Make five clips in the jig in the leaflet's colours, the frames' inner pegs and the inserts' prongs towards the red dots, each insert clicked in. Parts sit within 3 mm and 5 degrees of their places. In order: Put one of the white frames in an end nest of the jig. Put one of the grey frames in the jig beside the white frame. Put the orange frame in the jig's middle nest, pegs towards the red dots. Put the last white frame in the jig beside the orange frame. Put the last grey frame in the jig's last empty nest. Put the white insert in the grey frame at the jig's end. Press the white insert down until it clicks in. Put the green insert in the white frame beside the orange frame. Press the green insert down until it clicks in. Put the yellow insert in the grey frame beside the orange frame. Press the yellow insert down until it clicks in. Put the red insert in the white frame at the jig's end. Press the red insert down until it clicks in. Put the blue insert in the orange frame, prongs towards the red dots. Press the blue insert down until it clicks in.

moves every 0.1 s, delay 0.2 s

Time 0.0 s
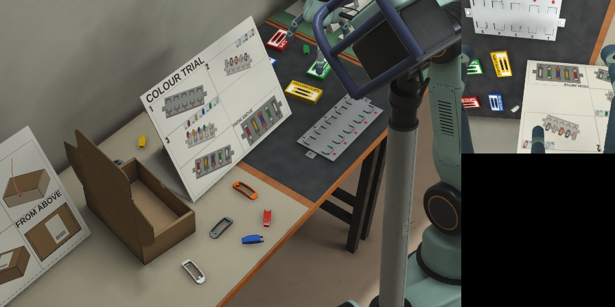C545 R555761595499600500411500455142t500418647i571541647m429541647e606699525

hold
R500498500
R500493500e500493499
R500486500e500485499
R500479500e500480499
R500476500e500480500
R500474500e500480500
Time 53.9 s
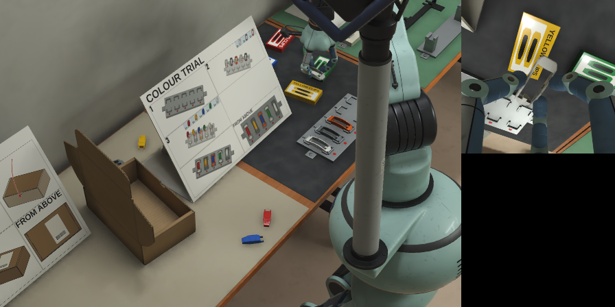C545 R565811632500600501562500578027t500477647i516513645m484512645e572680578

R540519463
R528521473
R516520483500500499500
R506512493
R501504498
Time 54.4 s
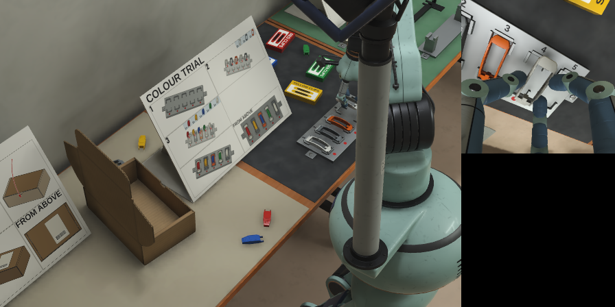C545 R585821614499600500563500578027t500477647i516513645m484512645e580680579

hold
hold
R500501500m502496499
R498503499
R497504499
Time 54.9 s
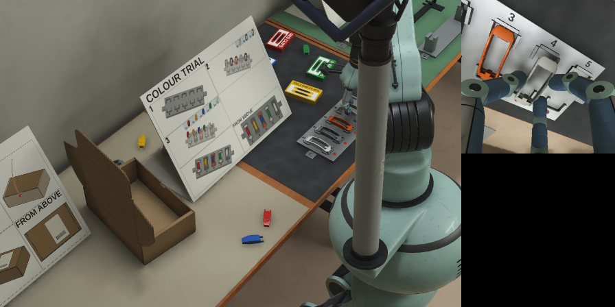C545 R585823613500600500563500578027t500477647i516513645m484512645e580681580

R498504500
R500504500
R500504500
R500505500
R500505500
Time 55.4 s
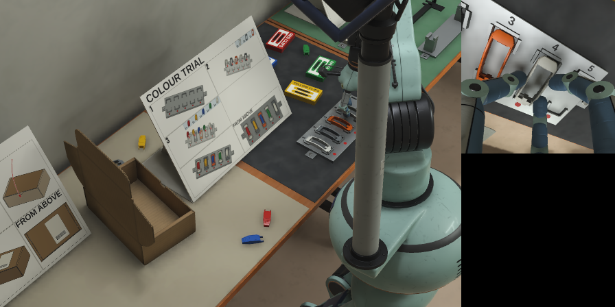C545 R585825613500600500563500578027t500477647i516513645m484512645e579682581

R500504500
R500500500
hold
hold
R500500500
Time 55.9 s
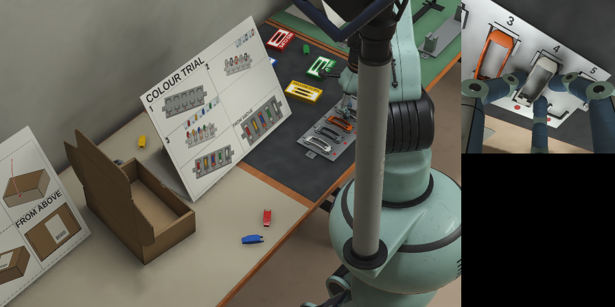C545 R585826613500600500563500578026t500477647i516512644m484513645e579683582

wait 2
Rt500506498
Rt500502498i503498500m498498500
Rt500497500i507501502m493501502
Rt500495500i509502502m491502502
Rt500495500i510503503m490503502
Ri511503503m489503502
Ri512503503m489503502
Ri512503503m488503503
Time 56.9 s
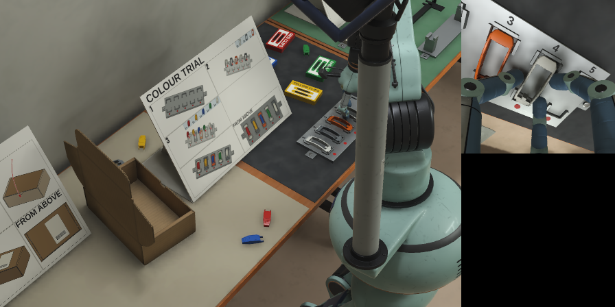C545 R585826613500600501563499578034t500471647i519513645m481513645e579682581

R500500500i511503503
R500495500i509503503m492503503
R500491500i506503502
R500489500i498500500m502499500
R500491500i494499499m506498499
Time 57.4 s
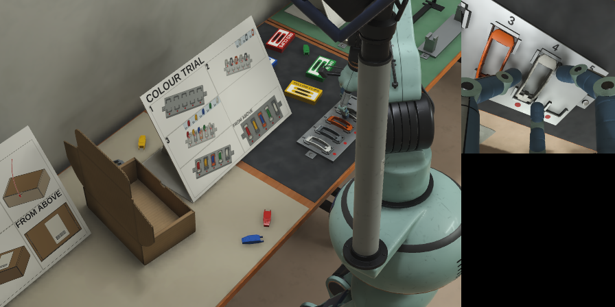C545 R585824613500600501563499578051t500470647i532516648m469516648e579681580

Ri494498498m506498498
R500499500
hold
Ri499500500
R497495499500498500500t500496500i503503500m496503500
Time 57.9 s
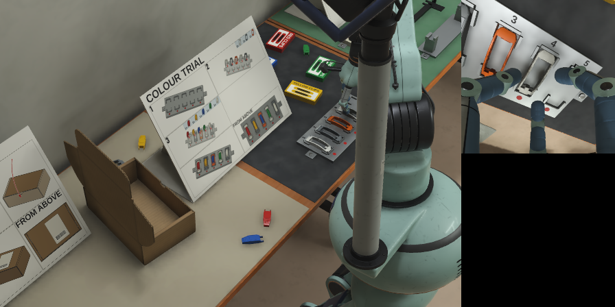C545 R585821613500600500563500578043t500470647i526515646m474515646e580679578

R490485497500493500500
R480473495500487500500
R471462494499481500500
R464455493499476500500i501500500
R461454493499473500500
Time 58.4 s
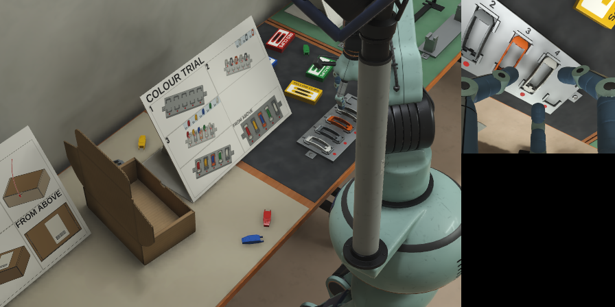C545 R577810611500600500547500588052t500466647i529517647m470517646e576672568

R459454493500471500500
R458455493499469500500
R457456494499468500500
R456459495499467500500
R455460496499466501500
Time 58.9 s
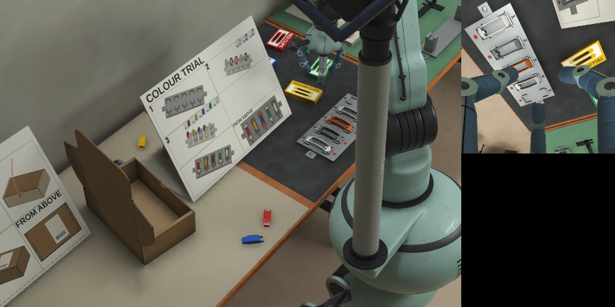C545 R555785607501600500493500600052t500466647i529517647m470517646e572662547

R454462497499465501500
R453465497499464500500
R451468498498463500500
R449472499498464501500
R448476501499464501500
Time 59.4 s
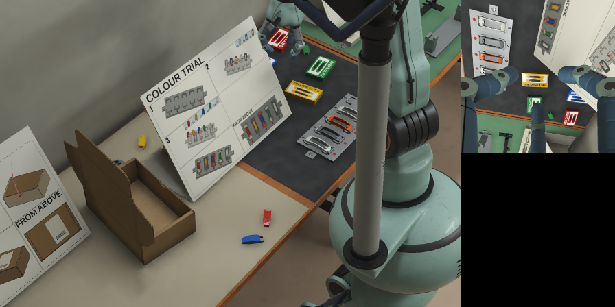C545 R529765604502600500432501574052t500466647i529517647m470517646e569661541

R446479501499462501500
R446484501499462501500
R444489502499462501500
R443494501499462501500
R442500500499462501500
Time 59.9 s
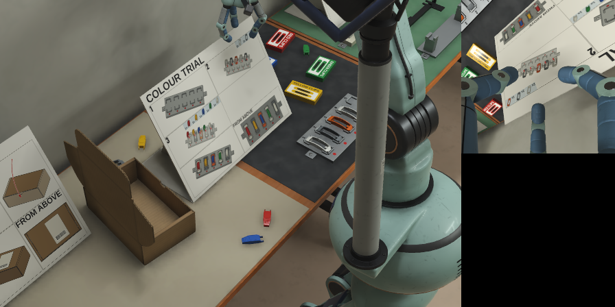C545 R500754605502600499401502512052t500466647i529517647m470517646e557666547

R443507498499462501500
R445513495499463501500
R447519492499463501500
R450525489499463501500
R454530485499463502500
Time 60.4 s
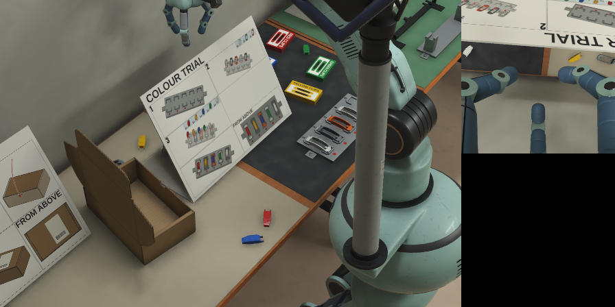C545 R469758603502600498417501444052t500466647i529517647m470517646e537681554

R458534481499463502500
R462539477499464502500
R466541475499465501500
R470542473500466501500
R472545470499466502500
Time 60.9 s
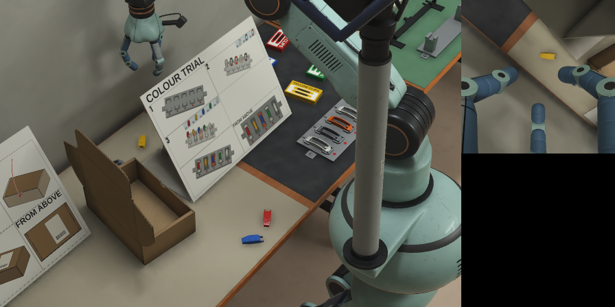C545 R447777591503600497472498404052t500466647i529517647m470517646e521697554

R475545469499468502500
R477547467499468501500
R479547466499470501500
R480548466499472501500
R482547466499474501500
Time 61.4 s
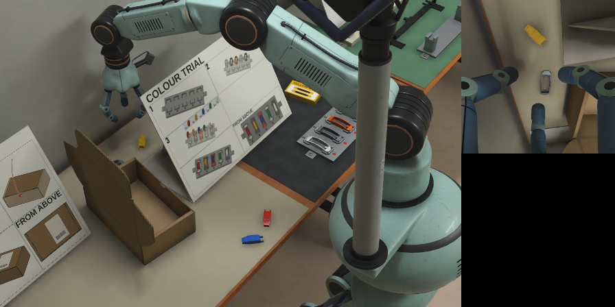C545 R434802574503600497532497405052t500466647i529517647m470517646e509712548

R486543469499478501500
R490532476500484501500
R494520485500491501500
R498509494500496501500
hold
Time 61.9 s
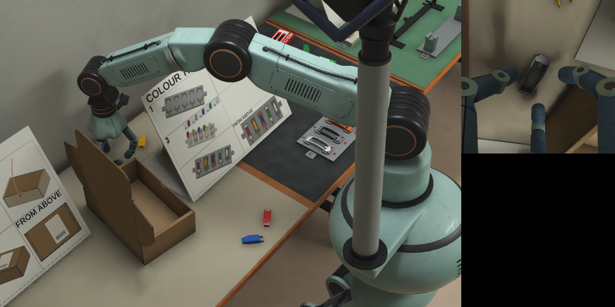C545 R427822560503600498563496423052t500466647i529517647m470517646e502725542

hold
R500500500
R499501500
R499503500
R499505499500499500500
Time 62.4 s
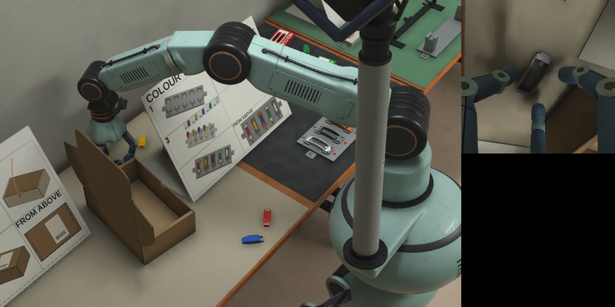C545 R427823560502600498564497423052t500466647i529517647m470517646e502725542

R498505499500498500500
R498505499
R499506500
R500506500
R500505500
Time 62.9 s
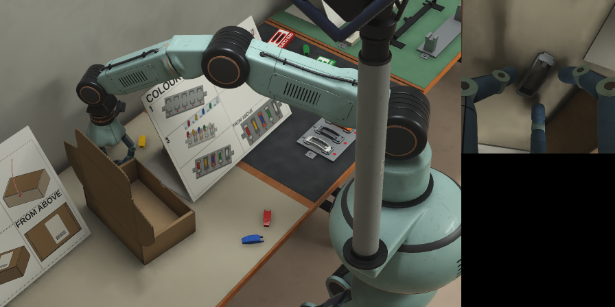C545 R426826559502600498565497424052t500466647i529517647m470517646e501728542

R500505500
R500505500
R500506500
R500506500
R500500500t500499500
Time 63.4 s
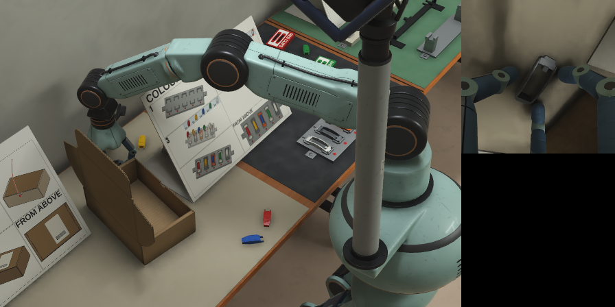C545 R426828559502600498565497424052t500467646i529517647m470517646e501730542

hold
hold
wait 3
Rt500505500i496497500m504497500
hold
Ri496498500m504498500
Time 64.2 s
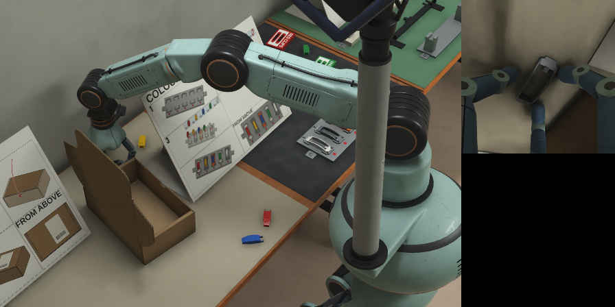C545 R426828559502600498565497424052t500466646i529517647m470517646e501730542

Rt500505500i496498500m504498500
Ri496498500m504498500
Rt500504500i496498500m504498500
Rt500505500i496498500m504498500
Ri496497500m504498500
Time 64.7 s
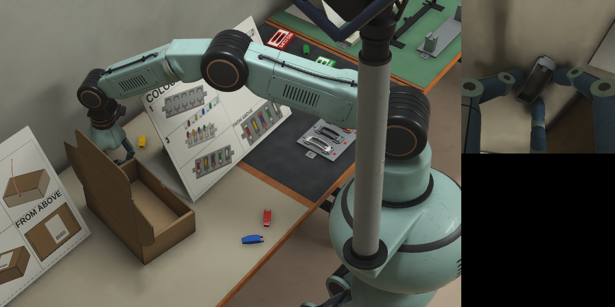C545 R426828559502600498565497424037t500474646i523513647m477514646e501730542

Rt500501500i499499500m501499500
Rt500504498i496497498m504496498
Rt500506497i494496497m505495497
hold
Rt500507498i496495498m504496498
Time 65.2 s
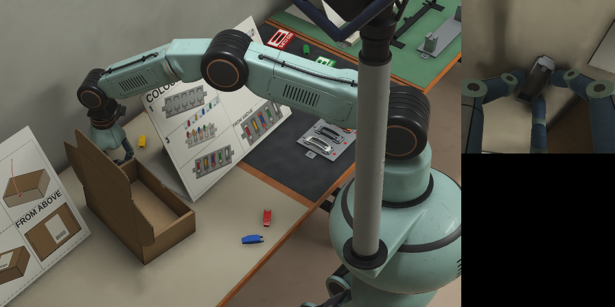C545 R426828559502600498565497424031t500476647i520512646m480512646e501730542

Ri498495499m502496499
Ri499495499
R501497500t500506498i497496499m503496499
R502486502
R504475507
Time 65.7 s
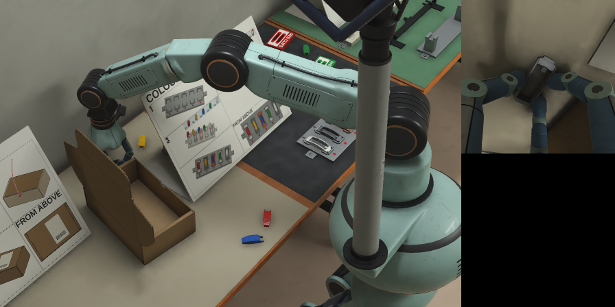C545 R426828559502600498565497424027t500476647i516512645m483512645e501729542

R514472521
R525474536
R532479546
R535486550499501500500
R537491551500504500500
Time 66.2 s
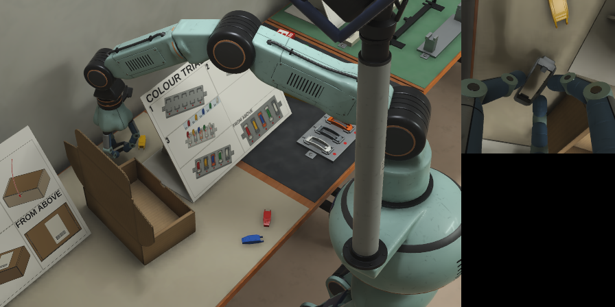C545 R434816571502600498565497424025t500476647i515512645m485511645e508715549

R537494551500507499500
R537495552501509499500
R537496552501510499500
R537497551501511499500
R537498550500512500500i500495499m501496499
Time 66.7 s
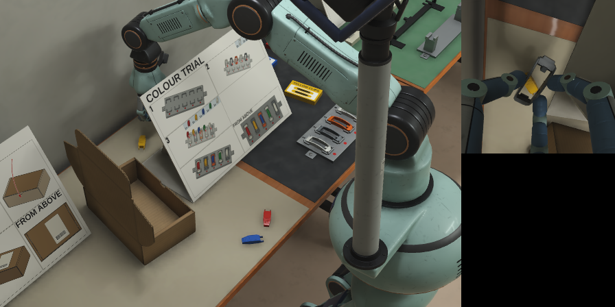C545 R454811599502600498556497417025t500476647i515512645m485511645e519708563

R538497550501513500500
R538497550501513500500
R539497550501514499500i498496499
R540497549501514499500
R541496549501514500500
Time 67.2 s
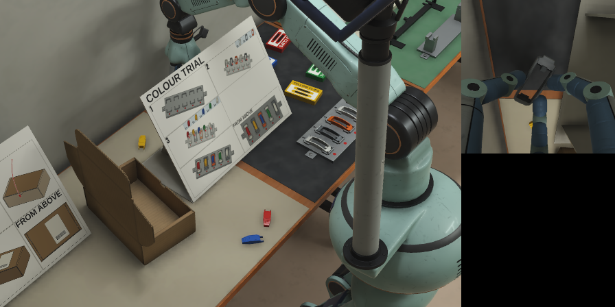C545 R474810627501600498535497407025t500475647i515511645m485511645e530708576

R544495546501515500500
R546495541501515500500
R550494535501515500500
R556495525501515499500
R560496514501515499500
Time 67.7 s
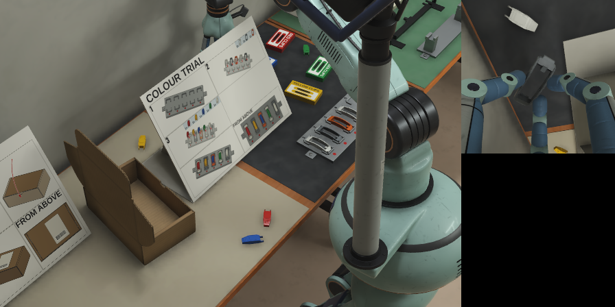C545 R498808651500600498508498400025t500475647i514511645m485511645e542709587

R562498501500515500500
R561500490500515500500
R560503482501515500500
R558505477501514499500
R557506473500514499500
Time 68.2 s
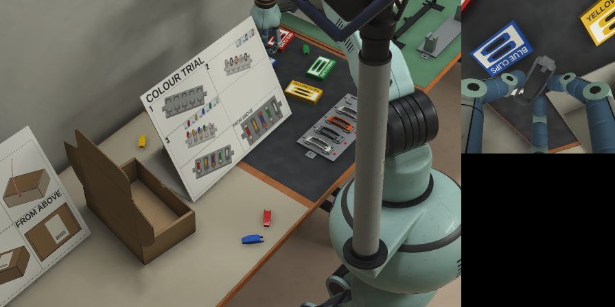C545 R531807654500600499480499402025t500475647i514511645m485511645e558695586

R556507472500513500500
R555508470500513500500
R554509469499512499500
R552511468499511499500
R553513467500511500500
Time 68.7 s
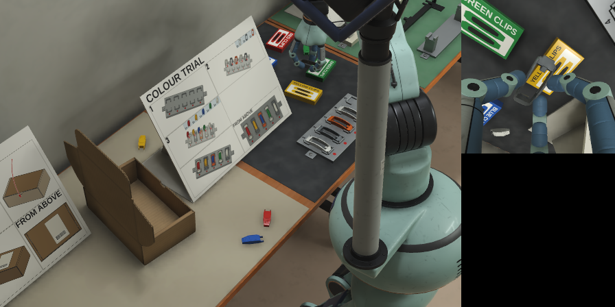C545 R562811639499600500455500411025t500476647i514511645m485511645e571684581

R551516468500510500500
R545518471500509499500
R531519479500506499500
R518516487500504499500
R508509494
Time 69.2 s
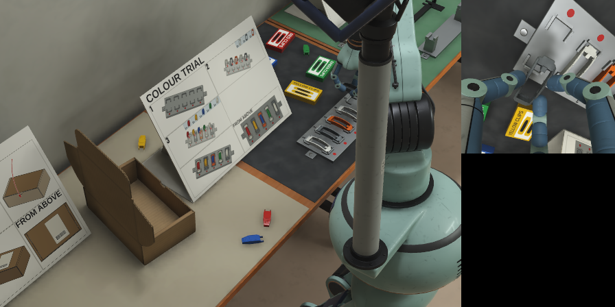C545 R588819623499600500439500420025t500475647i514511645m485511645e583681581

R502503498
hold
hold
hold
hold
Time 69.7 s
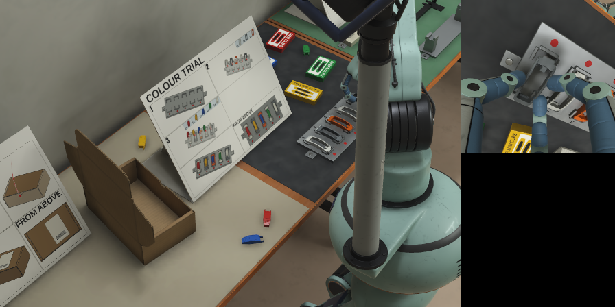C545 R591822620500600500438500422025t500475647i514511645m485511645e584683582

R500501500
R501503500
R501505500
R500505500
R500505500
R500504500
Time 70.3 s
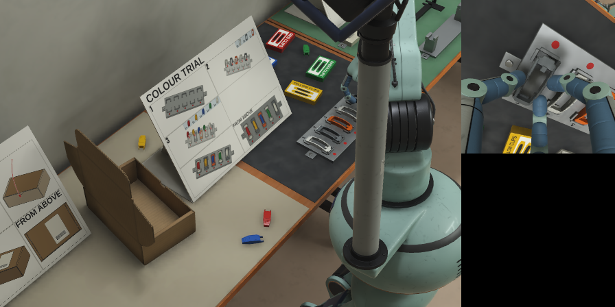C545 R591824620500600500438500422025t500475647i514511645m485511645e584684583

R500504500
R500504500
R500505500
R500505500
R500500500i501496499
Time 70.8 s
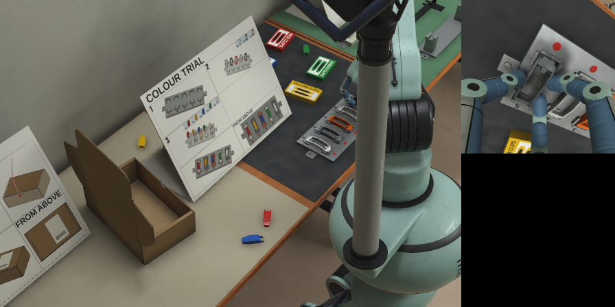C545 R591826620500600500438500422024t500476647i514511645m485511645e584685585

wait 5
Rt500506498m501497499
Rt500502499i500498500m500499500
Rt500499500i501500500m499500500
Rt500497500i503501500m497501500
Rt500496500i505502500m495502500
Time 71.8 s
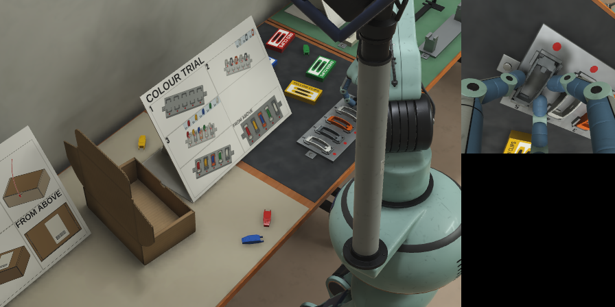C545 R591826620500600500438500422026t500474647i514512645m485512645e584685584

Rt500495500i509503501m492503501
Rt500498500i511504502m490503502
Ri513504503m489503503
Ri513503503m488503503
R500497500i514503504m487503504
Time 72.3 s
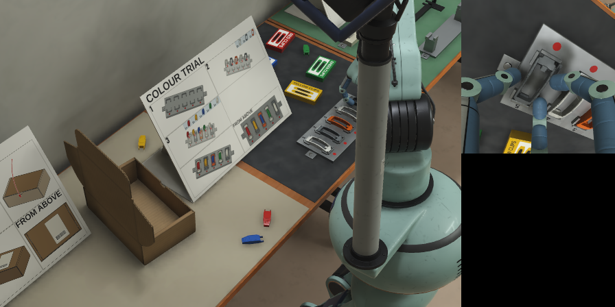C545 R591826620500600500438500422035t500470647i519514644m481513644e584685584

R500492500i512503504m487504504
R500489500i503501502
R500489500i496499499m503499499
R500492500i493498499m506498499
Rm506498499
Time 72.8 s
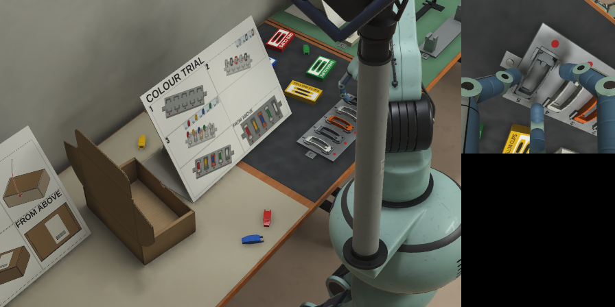C545 R591822620500600500438500422051t500470647i531516648m468517648e584682581

hold
hold
R491490504499501500500
R480480509499503500500
R466476516500506500500
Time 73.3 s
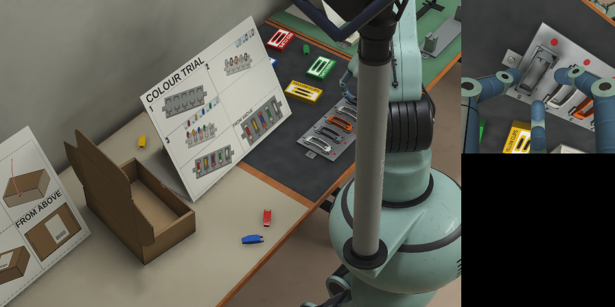C545 R590819621500600500437500422043t500470647i526514647m474515647e583681580

R455478522500508500500
R448483528500509500500
R446490532500510501500
R445496533500512501500
R446500533500512501500
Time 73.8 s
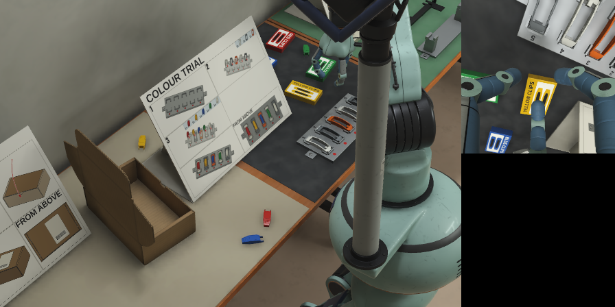C545 R566809633500600500426500432043t500470647i526514647m474515647e572681578

R445504532501512500500
R445506532501512500500
R445508531500512501500
R444509529500512501500
R443511526501511501500
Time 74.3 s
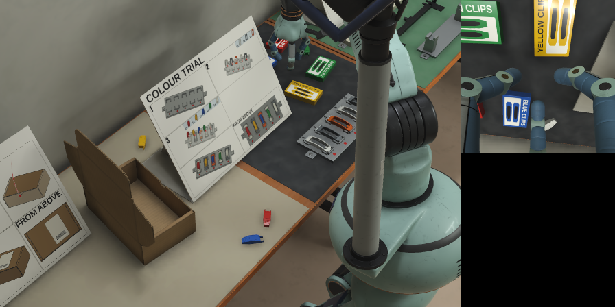C545 R536811651500600499413500451043t500470647i526514647m474515647e558695586

R443512522501510501500
R443515516501509501500
R447518511501508501500
R462520505501506501500
R479519501
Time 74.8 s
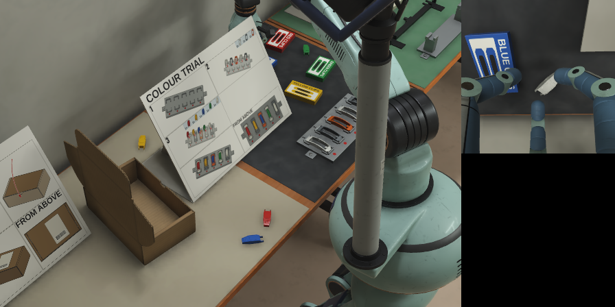C545 R505818661500600499405500468043t500470647i526514647m474515647e544719593

R492511501501501501500
R498504501
hold
R500500499500500500500
hold
